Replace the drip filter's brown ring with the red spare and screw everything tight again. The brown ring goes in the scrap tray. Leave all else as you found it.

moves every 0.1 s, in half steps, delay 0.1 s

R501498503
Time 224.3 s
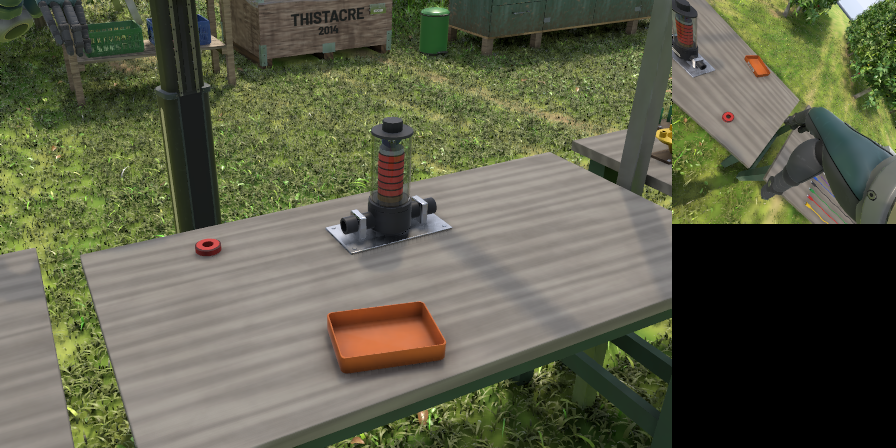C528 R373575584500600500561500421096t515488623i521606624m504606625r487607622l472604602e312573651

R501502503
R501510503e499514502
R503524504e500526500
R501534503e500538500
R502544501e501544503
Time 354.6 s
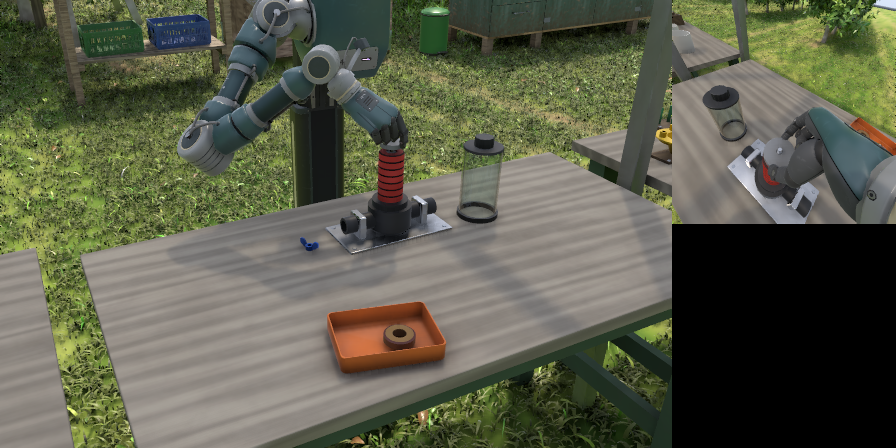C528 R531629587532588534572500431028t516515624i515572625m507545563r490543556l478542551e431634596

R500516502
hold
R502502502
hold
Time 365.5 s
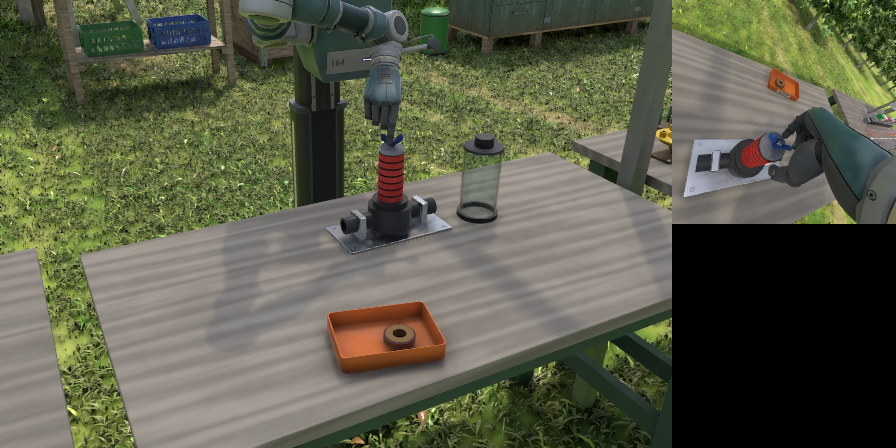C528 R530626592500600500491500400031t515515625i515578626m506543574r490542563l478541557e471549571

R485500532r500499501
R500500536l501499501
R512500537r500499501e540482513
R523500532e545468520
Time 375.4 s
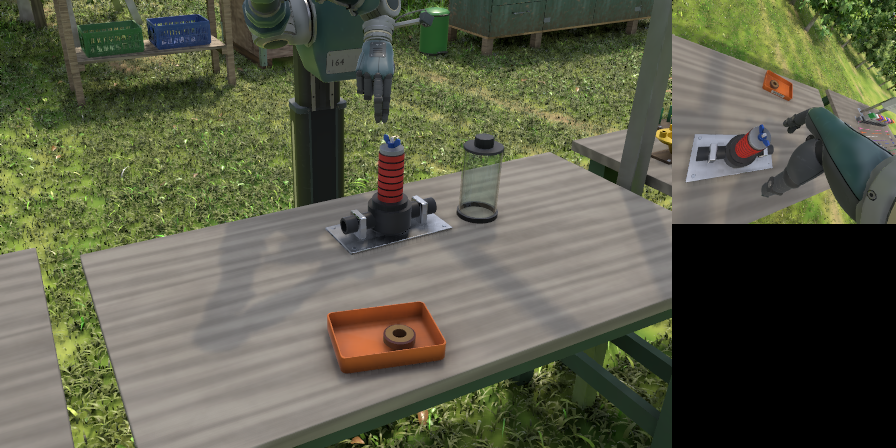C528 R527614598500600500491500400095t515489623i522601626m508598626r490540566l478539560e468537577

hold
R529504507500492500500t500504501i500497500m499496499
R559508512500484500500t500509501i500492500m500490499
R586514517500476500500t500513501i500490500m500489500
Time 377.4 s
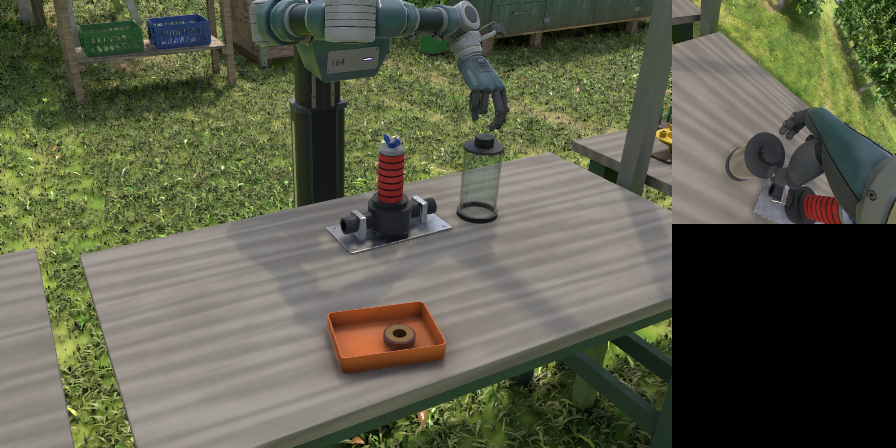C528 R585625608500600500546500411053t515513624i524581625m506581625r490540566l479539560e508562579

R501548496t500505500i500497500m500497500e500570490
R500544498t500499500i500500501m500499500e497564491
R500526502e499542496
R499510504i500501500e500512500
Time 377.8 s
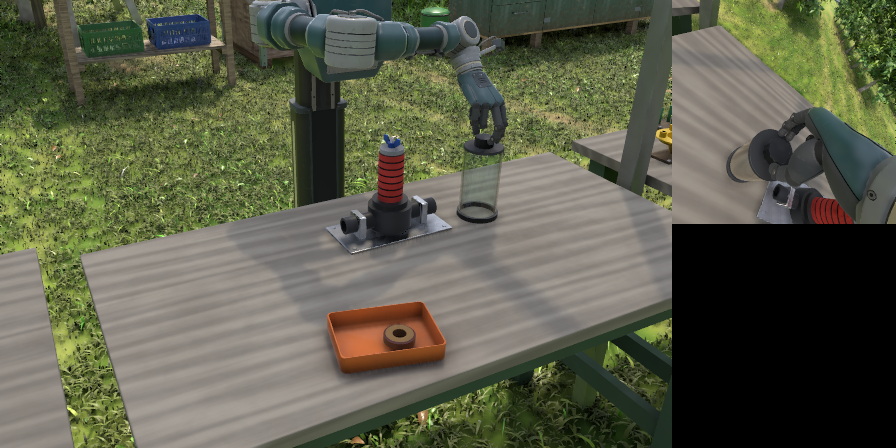C528 R585633607500600500546500411045t515518624i524577625m506578625r490540566l479539560e508575577

hold
hold
Rt500503500i500497500m500497500
Rt500508500i500491500m500492500
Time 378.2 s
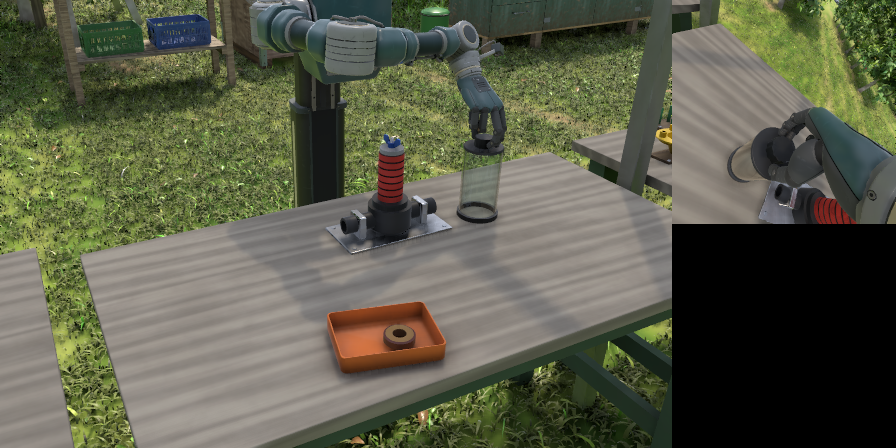C528 R585635608500600500546500411047t515516624i524578625m506578625r490540566l479539560e508576577

Rt500512500i500488500m500488500
Rt500503500i500499500m500499500
Rt501511498i499497499m500497498r500500498l500501498
Rt502523493i498492497m499492496r500500497l500500497
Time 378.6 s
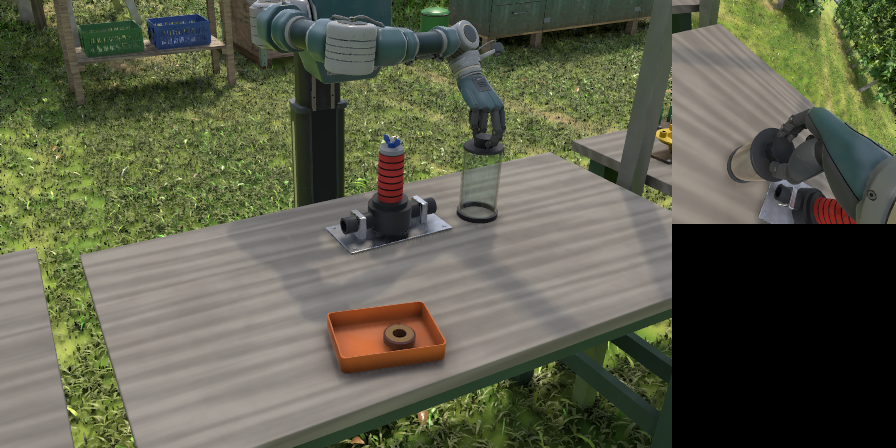C528 R585634607500600500546500411037t515520625i524572626m506572626r490540566l479539560e508576577

R500496502t502528491i498486496m499487495
R500472502t502526492r500500497l501500497
R498446502t502527491i499484496m500484495r500500497
R488432500500502500500l501501498
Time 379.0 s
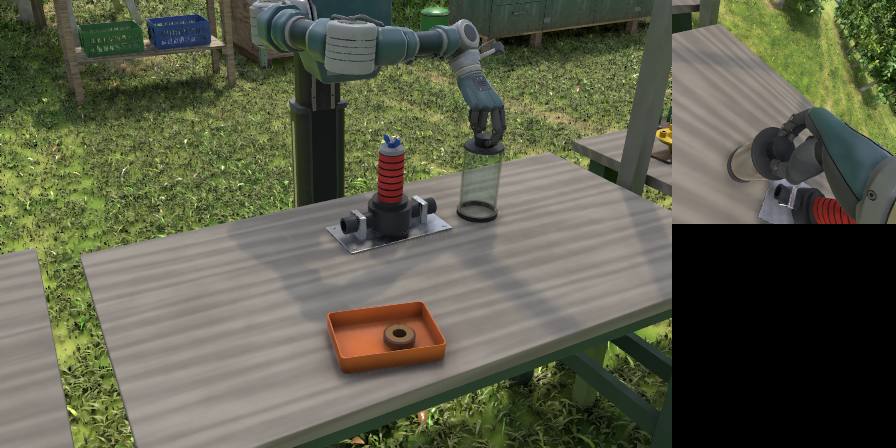C528 R585633607500600500546500411034t516524624i523573625m505573625r490540563l479539557e508575577

R478426496500504500500r500500497l500500498
R465420490500504500500l500500498e469438493
R454416486500506500500e455424490
R446412485500508500500m500485495r500501497l500501498e444412495
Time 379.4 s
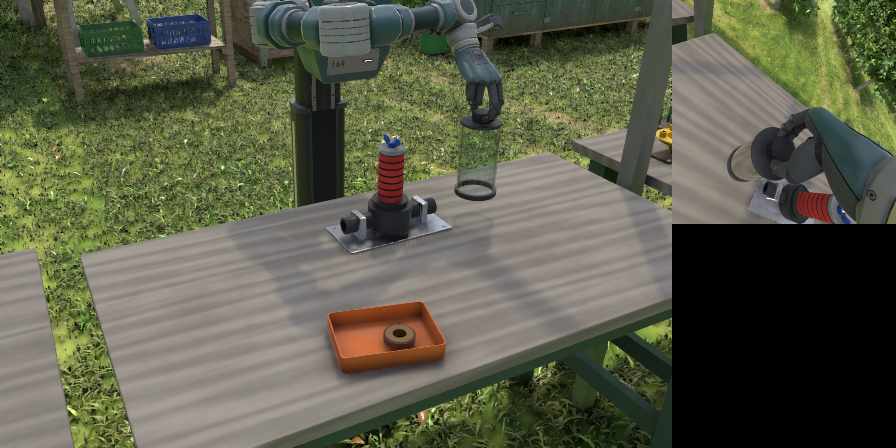C528 R581618606500600500544500410034t515523624i524572625m506572625r490540560l479539554e504565576

R444410484500508500500e437404504
R446406485500506500500e432408509
R448408485500506500500e432428509
R446410485500508500500r499501499l500501499e428430516
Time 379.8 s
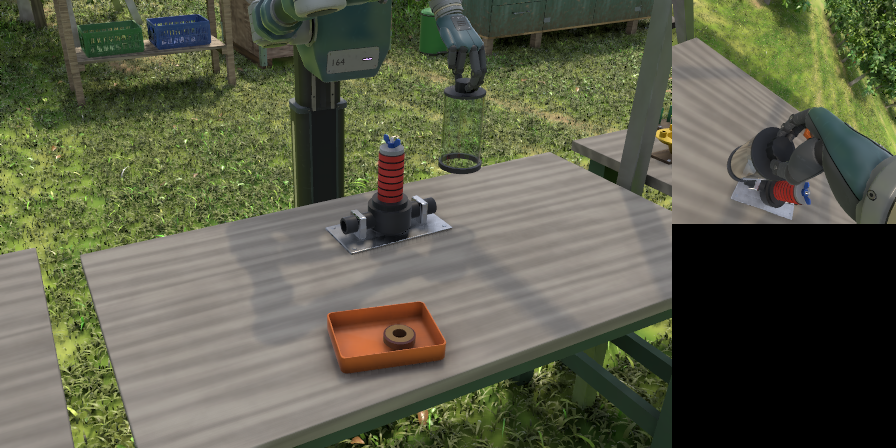C528 R569599602501600500539500408034t515523624i524572625m506572625r490541557l479540552e491546577

R446412485500508500500e428438516
R440420484500508500500e429458510
R434434481500508502500r500502499e423466511
R431454478500506502500e416468514
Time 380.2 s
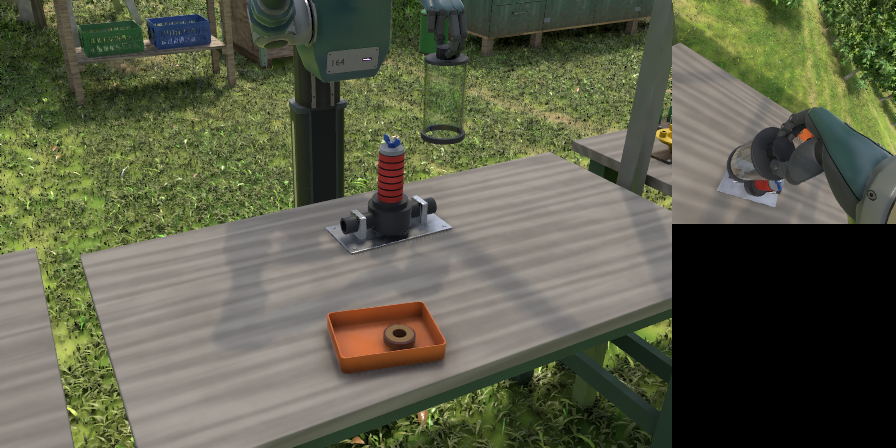C528 R557581598501600500534500406034t515523624i524572625m506572625r490542556l478541551e476533579

R429470478500504500500e414484508
R427488478e415508498
R427500476e420522495
R441518480e434528493
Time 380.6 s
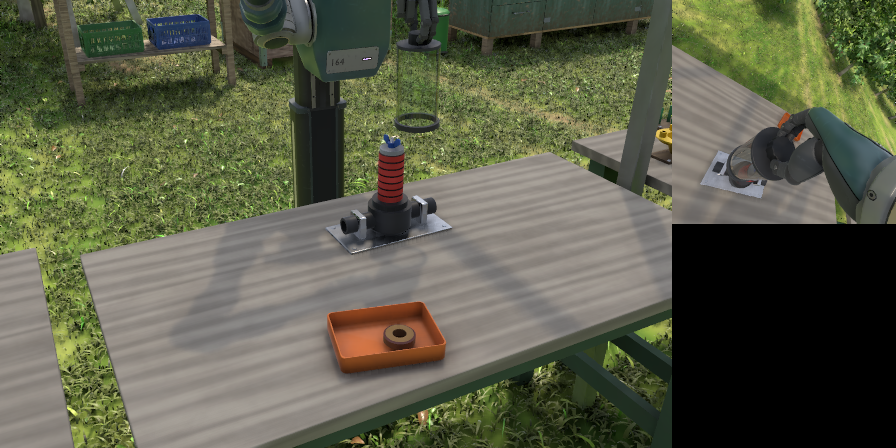C528 R542574592501600500531500405034t515523624i524572625m506572625r490543556l478541551e458530581

R457534489e453530492
R478558496e476530488
R494576499500502502500
R502592500
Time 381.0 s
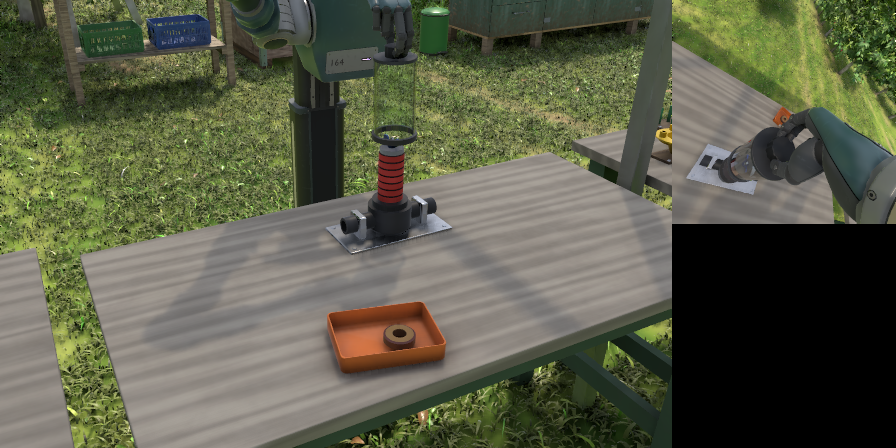C528 R531582589501600500531500405034t515523624i524572625m506572625r490543556l478541551e447536579

R504598503
R499592504
R502578502
R513560496503500505500
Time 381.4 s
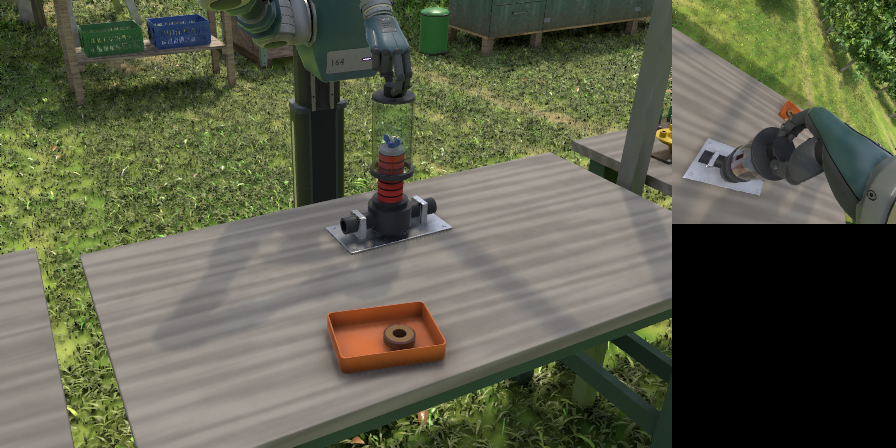C528 R532602589500600500530500405034t515523624i524572625m506572625r490543556l478541551e450545574

R522546491505500509500
R517532493503500507500
R506522499502498502500e506508499
R500512502500486500500e484510499
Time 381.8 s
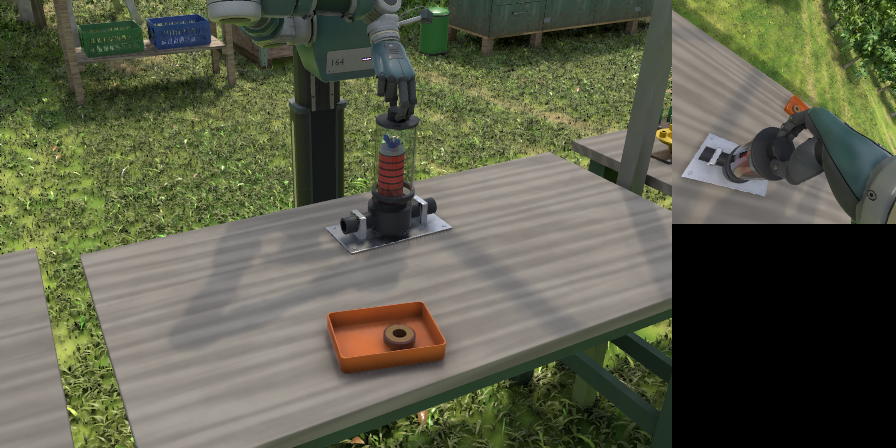C528 R534613587496600503531504405034t515523624i524572625m506572625r490543556l478541551e456550571

R499506504500474500500e470526495
R497504506500468498500
R495502507502468498500
R492500509502468500500
